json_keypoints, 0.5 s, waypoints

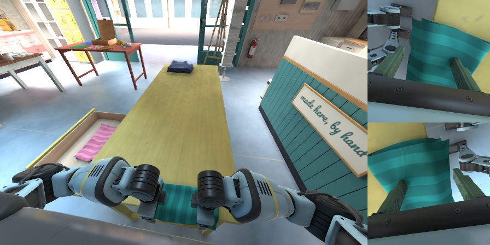R 289 -39 817, -4 0 -100, -100 0 4, 83. L 281 135 816, -3 -1 -100, 100 1 -3, 83. Base. Head 9 43. Camera 170 12 1369, 72 11 -68, 15 -99 0
{"right": {"points": [293.6, -39.5, 936.9, 340.4, -39.1, 815.0, 237.3, -38.9, 819.0]}, "left": {"points": [285.1, 136.1, 936.4, 332.7, 135.4, 814.8, 229.7, 134.9, 818.1]}, "base": [0.0, 0.0, 0.000], "head": [0.149, 0.749]}

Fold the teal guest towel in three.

{"right": {"points": [293.9, -41.2, 952.9, 338.2, -41.1, 831.0, 240.1, -40.8, 835.0]}, "left": {"points": [285.3, 135.9, 952.4, 330.0, 135.2, 830.8, 232.4, 135.1, 834.1]}, "base": [0.1, -0.3, 0.000], "head": [0.156, 0.746]}
